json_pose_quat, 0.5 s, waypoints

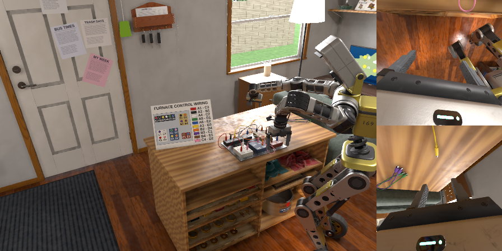R 630 -371 146, 4 -56 -82, 100 7 0, 57. L 331 190 170, 0 0 -100, -72 -70 0, 110. Base. Camera 78 1572 990, 46 -77 -45, -87 -49 -5
{"right": {"position": [0.630, -0.371, 0.146], "rotation": [0.217, 0.651, 0.699, -0.201], "gripper": 0.057}, "left": {"position": [0.331, 0.190, 0.170], "rotation": [0.002, -0.922, 0.388, -0.001], "gripper": 0.110}, "base": [0.000, 0.000, 0.000]}

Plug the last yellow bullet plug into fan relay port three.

{"right": {"position": [0.634, -0.379, 0.061], "rotation": [0.316, 0.521, 0.764, -0.214], "gripper": 0.058}, "left": {"position": [0.331, 0.190, 0.169]}}
